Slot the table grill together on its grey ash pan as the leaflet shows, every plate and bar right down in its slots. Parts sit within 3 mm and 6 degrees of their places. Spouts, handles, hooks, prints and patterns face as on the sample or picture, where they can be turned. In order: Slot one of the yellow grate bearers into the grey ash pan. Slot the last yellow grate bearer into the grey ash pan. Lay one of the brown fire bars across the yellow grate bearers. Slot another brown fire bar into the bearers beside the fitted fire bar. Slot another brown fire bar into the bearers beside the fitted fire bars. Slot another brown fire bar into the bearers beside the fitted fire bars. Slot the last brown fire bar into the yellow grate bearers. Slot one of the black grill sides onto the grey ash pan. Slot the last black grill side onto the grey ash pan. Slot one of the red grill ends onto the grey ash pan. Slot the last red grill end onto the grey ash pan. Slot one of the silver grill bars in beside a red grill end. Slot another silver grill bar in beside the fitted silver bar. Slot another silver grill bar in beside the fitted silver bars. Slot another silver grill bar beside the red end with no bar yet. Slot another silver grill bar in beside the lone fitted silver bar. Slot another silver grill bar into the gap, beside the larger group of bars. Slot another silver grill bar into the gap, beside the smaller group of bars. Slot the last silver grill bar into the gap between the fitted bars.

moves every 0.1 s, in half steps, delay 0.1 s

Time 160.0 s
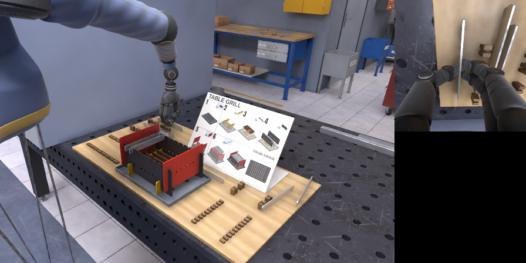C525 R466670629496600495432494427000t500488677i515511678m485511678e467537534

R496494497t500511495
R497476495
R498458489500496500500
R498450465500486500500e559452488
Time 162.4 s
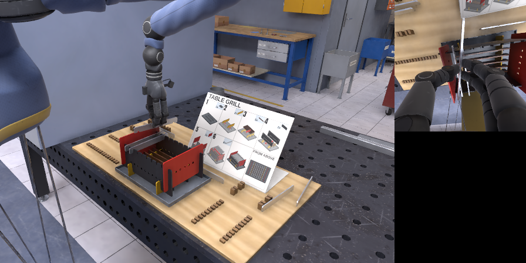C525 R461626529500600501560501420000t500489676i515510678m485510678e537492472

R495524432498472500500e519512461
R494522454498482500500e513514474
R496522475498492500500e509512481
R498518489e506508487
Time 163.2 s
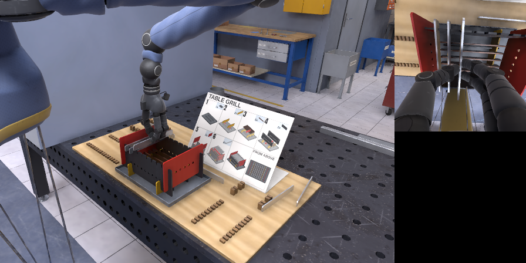C525 R461634515500600500573500432000t500489676i515510678m485510678e541497465

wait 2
R498500500
R498500502
R498500502
hold
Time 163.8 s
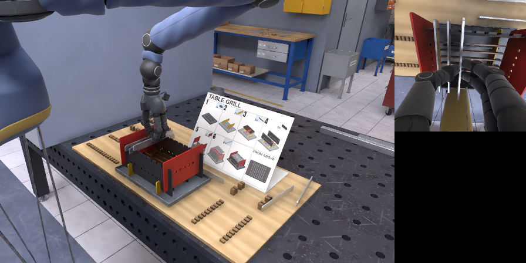C525 R461634516500600500573500432000t500489676i515510678m485510678e541498465

hold
R496504499
R496510501498500500500
R498514502
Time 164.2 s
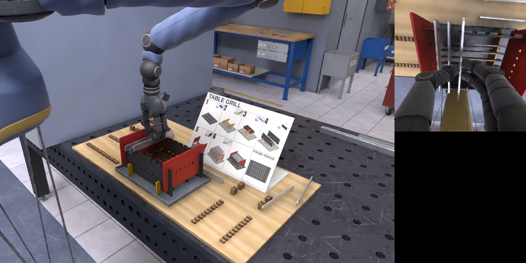C525 R461635516500600500573500432000t500489676i515510678m485510678e541498466

R498518500
R496520497
R496520497
R496514499
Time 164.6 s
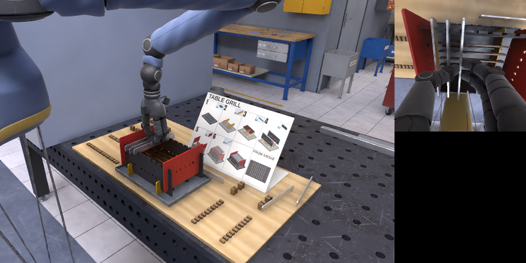C525 R461639516500600499573500432000t500489676i515510678m485510678e540500467

R498508500
hold
hold
Rt500508497i500493498m500494498
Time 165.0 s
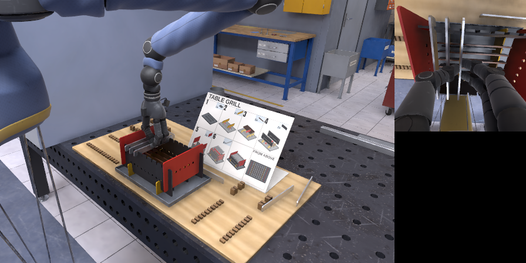C525 R461641516500600500573500432000t500489676i515510678m485510678e540502467

R498500500t500503499i500498499m500498499
R498498498t500499500i500501500m500501500
R501494496t500498500i500502500m500502500
R501478496t500497500i500503500m500503500
R503460492500504500500t500497499i500504500m500504500
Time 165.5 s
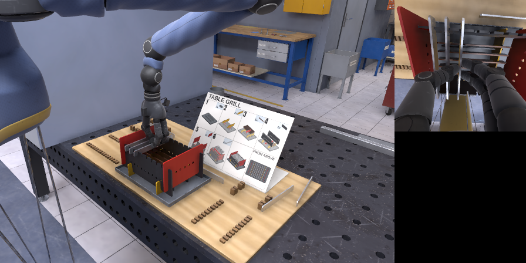C525 R461640516500600500573500432002t500486677i515511678m485512678e540502467

R520456475500516500500
R542464454500530498500t500498500i500503500e530472420
R563474440500542500500t500498500m500502500e534478392
R574482433500552500500e539490365
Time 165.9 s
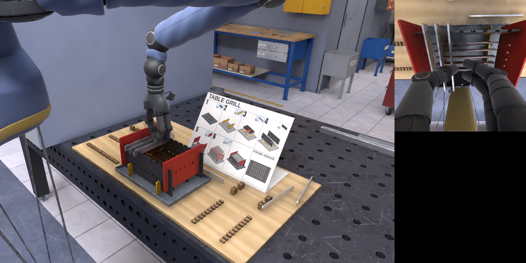C525 R466631510500600500564500423009t500484676i515515678m485515678e544496456

R580484432498556500500e531498363
R584486435498556500500e524500360
R583490441498556498500e517502365
R582496447498556498500e509504376
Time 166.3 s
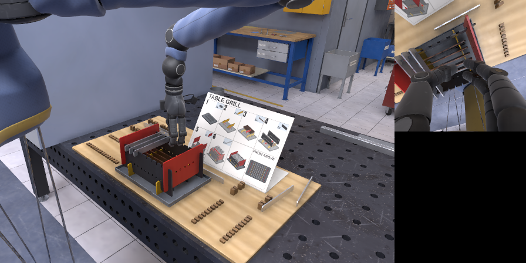C525 R482628497500600500533500406011t500482676i515516678m485516678e551495426

R585504454496556499500
R589510456496556499500
R588512460498554500500
R587512464498554498500
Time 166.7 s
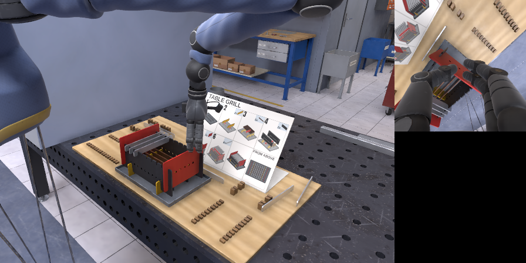C525 R504628484499600498484498401012t500482676i515516678m485516678e552498401

R589512468498556498500
R591512475498556500500
R592510481498556500500
R592510485498556500500
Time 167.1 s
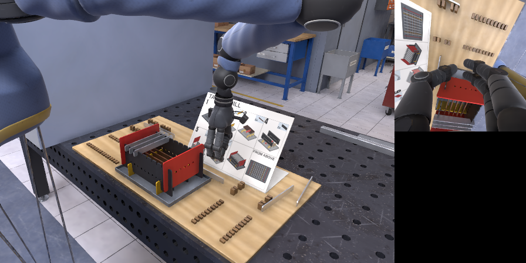C525 R525630477498600497444497417012t500482676i515516678m485516678e550501384

R593512487498554500500e496500477
R595512492498554498500e498498486
R596510498498556498500e500498498
R595510502500556500500e501502504
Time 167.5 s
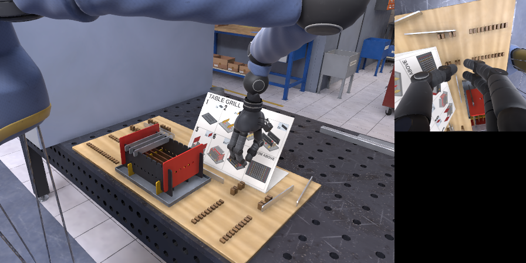C525 R546633474496600497415495448012t500482676i515516678m485516678e549501379

R596510508500556500500e503498517
R598512510500556498500e506498527
R599510517500554498500e510496538
R598514521500554500500
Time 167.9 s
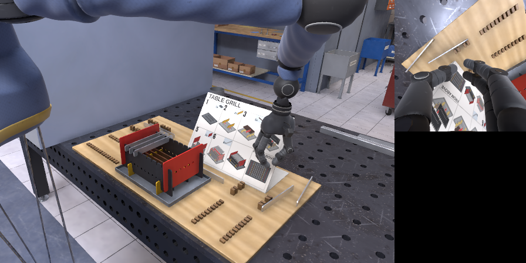C525 R569636476494600499401494490012t500482676i515516678m485516678e550501383

R592526522500552498500
R583542524500546498500
R573562525500540498500
R563574523501534496500e506526582
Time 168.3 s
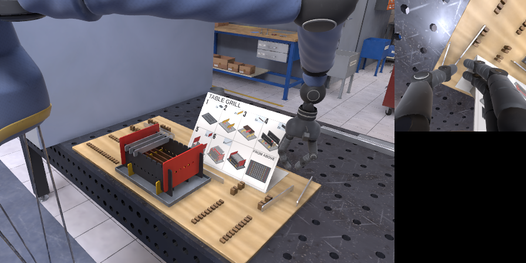C525 R590642480493600501405493529012t500482676i515516678m485516678e551502395

R554572519501530496500
R544560518501524496500
R528548513501516496500
R513534506500510498500e495536530
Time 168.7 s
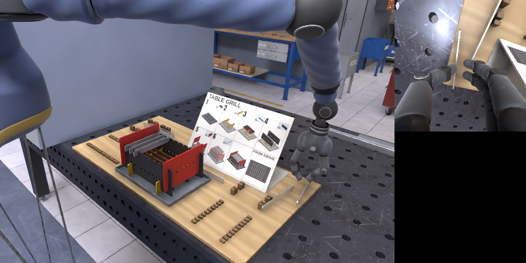C525 R603657485494600502414494551012t500482676i515516678m485516678e552509411

R502520500e496528513
R496512497
R498506500
hold
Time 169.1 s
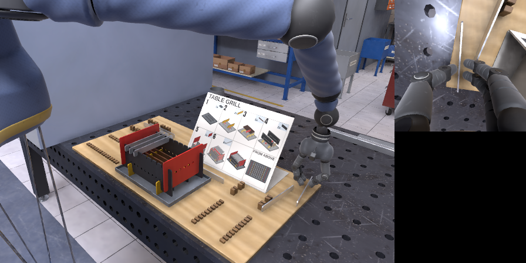C525 R605663486494600502417494555012t500482676i515516678m485516678e552513414

hold
R496500499
hold
hold
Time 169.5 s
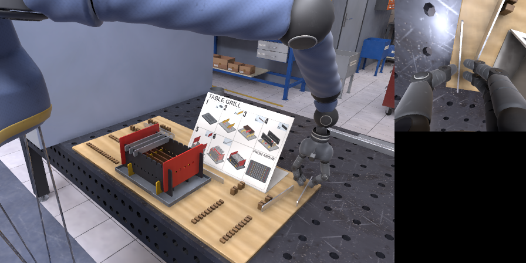C525 R606663486495600502416494555012t500482676i515516678m485516678e552514415

hold
hold
R496498499
R496496499
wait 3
R498510498
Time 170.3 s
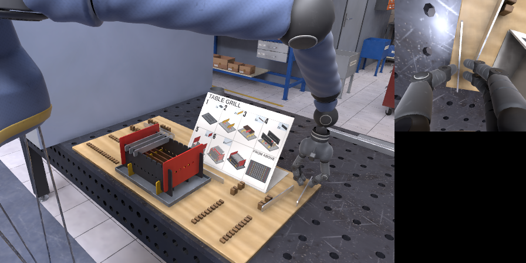C525 R605663486495600502416494555012t500482676i515516678m485516678e552513414

R499522496
R496524497
R496520499500500498500
R496512499
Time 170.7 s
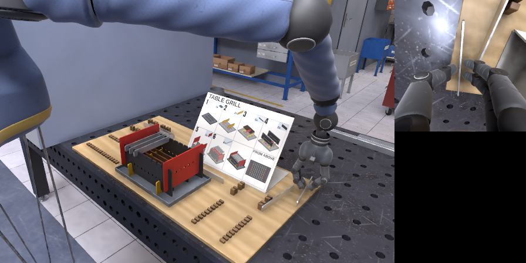C525 R606667486494600502416494555012t500482676i515516678m485516678e551515416

R496506497
hold
hold
hold
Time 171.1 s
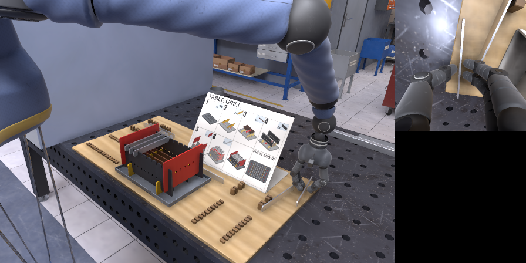C525 R605669486495600502416495555012t500482676i515516678m485516678e551516416

R498500498t500504500i500495500m500495500
R498502498
Ri500495500
R496502499t500504501i500495500m500495500
Rt500504501i500495500m500495500
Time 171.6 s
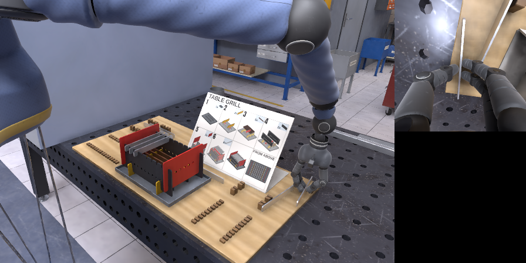C525 R606669486495600502416495555004t500486676i515512678m485512678e551517416

R496502497t500499500i500495500m500495500
R498500498t500503498i500497498m500499499
Rt500507496i500495497m500496497
R498498500t500513494i500493496m500494496
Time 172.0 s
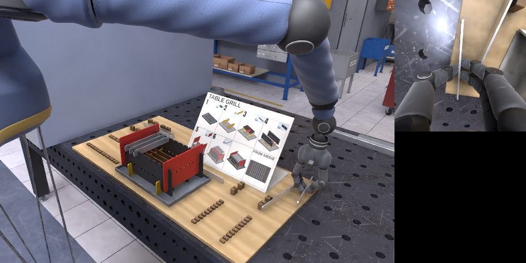C525 R605669486495600502416495555001t500485677i515509679m485509678e551517416

R496492499m500493497
R492474497
R483456491i500492496
R461438481i500492497
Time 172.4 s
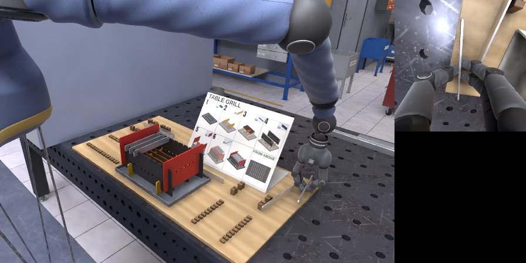C525 R605667485495600502416495555000t500488676i515509678m485510677e551516414

R443426468500502500500
R433420464500504500500
R427422465
R422428469498502502500
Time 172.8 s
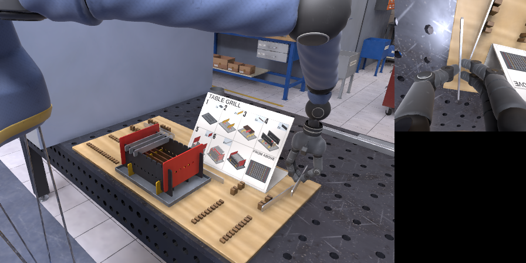C525 R594652480497600503417496556000t500488676i515509678m485510678e551508396

R420432470496504499500
R416434472494504497500
R413436475495504495500
R408438478495504495500
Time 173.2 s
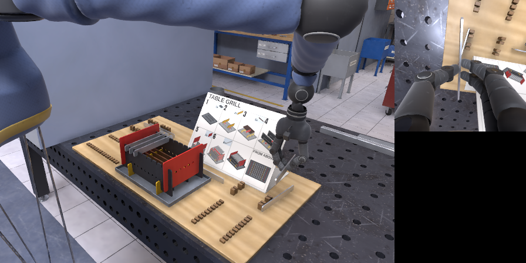C525 R577636474499600501418499558000t500488676i515509678m485510678e549504379

R408442482495502495500
R401464487493502495500
R394488492493504495500
R391498500493506495500
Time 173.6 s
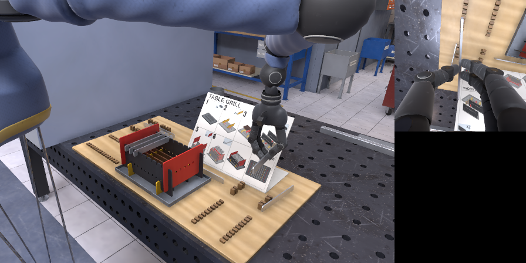C525 R560625470504600498420504559000t500488676i515509678m485510678e547503371

R390500506493506495500
R388500514491504494500
R387502519491504492500
R388502528493504493500
